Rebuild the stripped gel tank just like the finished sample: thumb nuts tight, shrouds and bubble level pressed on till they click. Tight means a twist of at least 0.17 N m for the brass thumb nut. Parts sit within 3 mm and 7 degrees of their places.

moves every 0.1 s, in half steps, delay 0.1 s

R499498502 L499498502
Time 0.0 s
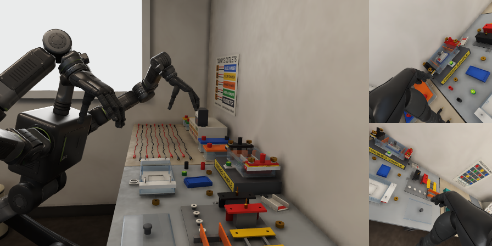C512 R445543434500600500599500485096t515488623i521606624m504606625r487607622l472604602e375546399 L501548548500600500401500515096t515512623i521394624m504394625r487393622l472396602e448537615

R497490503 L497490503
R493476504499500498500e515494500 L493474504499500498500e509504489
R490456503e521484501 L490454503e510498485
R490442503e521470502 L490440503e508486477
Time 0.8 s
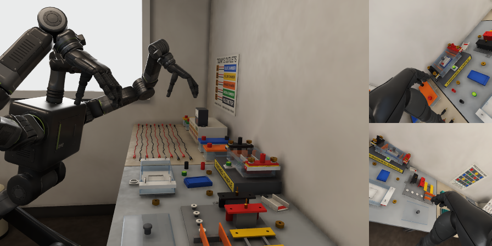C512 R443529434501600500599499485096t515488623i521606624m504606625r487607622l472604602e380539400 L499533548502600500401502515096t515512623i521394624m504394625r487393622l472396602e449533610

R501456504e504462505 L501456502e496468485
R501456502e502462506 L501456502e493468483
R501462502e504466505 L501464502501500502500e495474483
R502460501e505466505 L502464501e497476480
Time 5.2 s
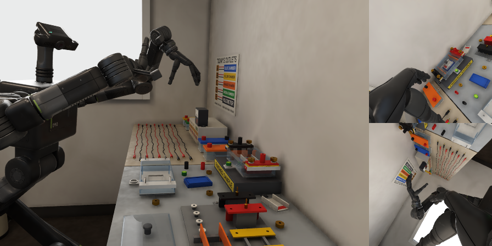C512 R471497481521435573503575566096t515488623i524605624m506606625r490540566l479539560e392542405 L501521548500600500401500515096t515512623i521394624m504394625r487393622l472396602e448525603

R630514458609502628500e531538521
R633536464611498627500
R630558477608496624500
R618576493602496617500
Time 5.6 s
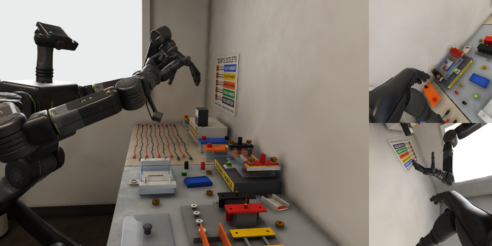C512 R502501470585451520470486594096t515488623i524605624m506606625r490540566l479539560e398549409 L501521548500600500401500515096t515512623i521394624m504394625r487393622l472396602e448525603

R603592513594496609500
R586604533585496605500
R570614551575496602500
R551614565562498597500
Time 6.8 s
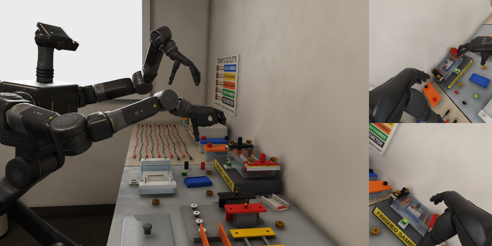C512 R526563499539589525583454533096t515488623i524605624m506606625r490540566l479539560e423553435 L501521548500600500401500515096t515512623i521394624m504394625r487393622l472396602e448525603

R476528519481508543500e525452545
R478516510481508536500e520454542
R478508504481510530500e517460539
R479502499482510524500e510464530
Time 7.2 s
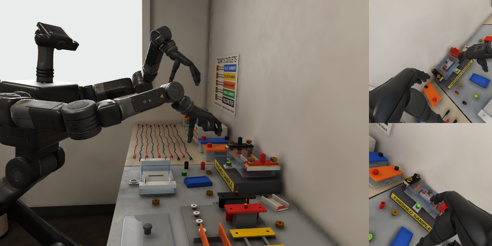C512 R521569502514598512593482532096t515488623i524605624m506606625r490540566l479539560e427544443 L501521548500600500401500515096t515512623i521394624m504394625r487393622l472396602e448525603

R481498497484508519500e509468526
R484496496487506514500e508474523
R488496495491506511500e505482519
R491496498494504508500e504488515
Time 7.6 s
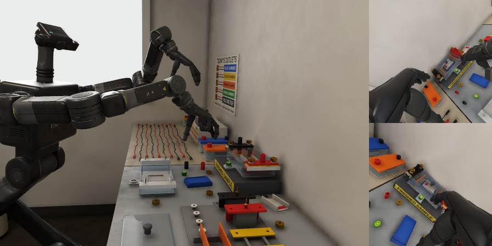C512 R517569501502600502596497528096t515488623i524605624m506606625r490540566l479539560e429537448 L501521548500600500401500515096t515512623i521394624m504394625r487393622l472396602e448525603

hold
hold
R498498499
hold
hold
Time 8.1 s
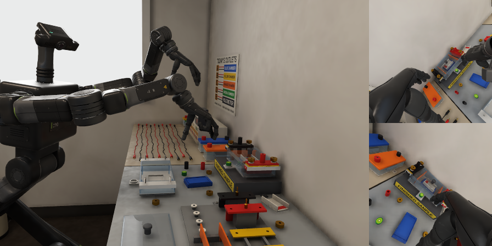C512 R517569500500600500597500526096t515488623i524605624m506606625r490540566l479539560e430536450 L501521548500600500401500515096t515512623i521394624m504394625r487393622l472396602e448525603

hold
hold
R496496499
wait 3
R498528499
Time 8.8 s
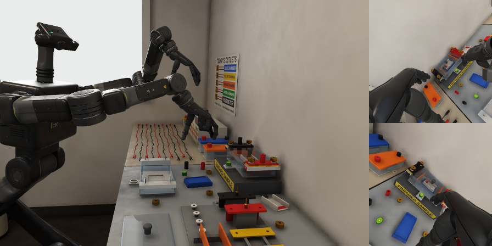C512 R516569500500600500596500526096t515488623i524605624m506606625r490540566l479539560e429536449 L501521548500600500401500515096t515512623i521394624m504394625r487393622l472396602e448525603

R498562499
R498596499
R498600499
R498602501e496550495
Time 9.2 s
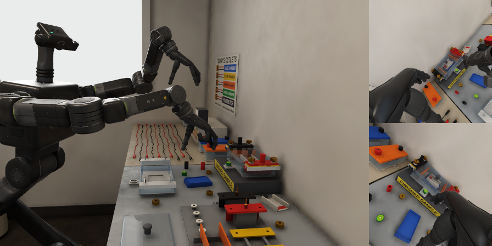C512 R516582500500600500596500526096t515488623i524605624m506606625r490540566l479539560e429541448 L501521548500600500401500515096t515512623i521394624m504394625r487393622l472396602e448525603

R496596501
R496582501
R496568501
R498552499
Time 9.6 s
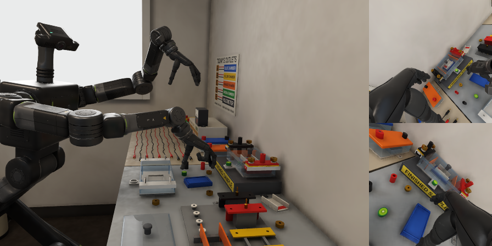C512 R516600500500600500596500526096t515488623i524605624m506606625r490540566l479539560e429551447 L501521548500600500401500515096t515512623i521394624m504394625r487393622l472396602e448525603

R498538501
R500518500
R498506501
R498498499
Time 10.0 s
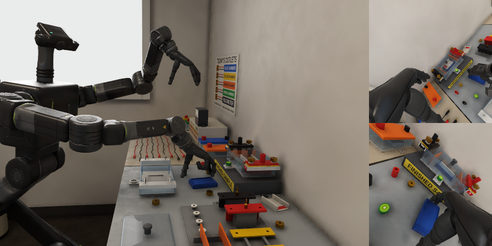C512 R516606500500600500596500526096t515488623i524605624m506606625r490540566l479539560e429555448 L501521548500600500401500515096t515512623i521394624m504394625r487393622l472396602e448525603

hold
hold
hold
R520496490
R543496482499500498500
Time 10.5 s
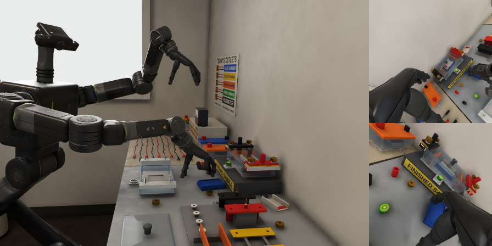C512 R516606500500600500596500526096t515488623i524605624m506606625r490540566l479539560e428555448 L501521548500600500401500515096t515512623i521394624m504394625r487393622l472396602e448525603

R556496476
R552500479
R535504484
R516508491
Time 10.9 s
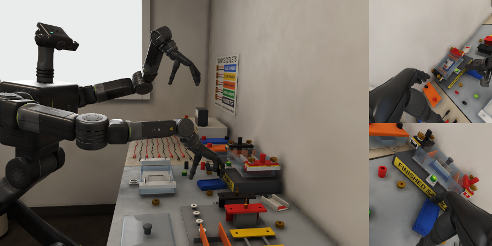C512 R526606496500600500596500526096t515488623i524605624m506606625r490540566l479539560e431555456 L501521548500600500401500515096t515512623i521394624m504394625r487393622l472396602e448525603

R503510495
R499510496
R495508497m500503499
R491502498
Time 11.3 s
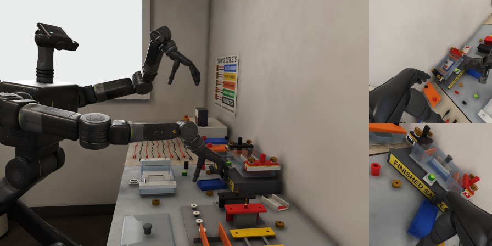C512 R528608495501600500596499526096t515488623i524605624m506604626r490540566l479539560e432556459 L501521548500600500401500515096t515512623i521394624m504394625r487393622l472396602e448525603

R482498496
R473496493m500502500e493494467
R466498491m500500501
R468498490m500499500
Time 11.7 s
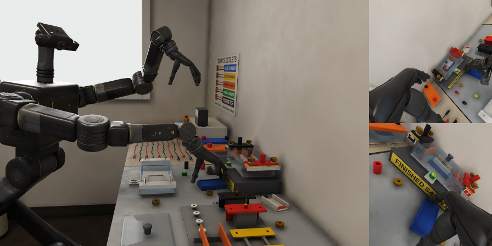C512 R526609495501600500596499526096t515488623i524605624m506607625r490540566l479539560e431556455 L501521548500600500401500515096t515512623i521394624m504394625r487393622l472396602e448525603

R478498496
R491496498m500499500
R503494503
R509490504
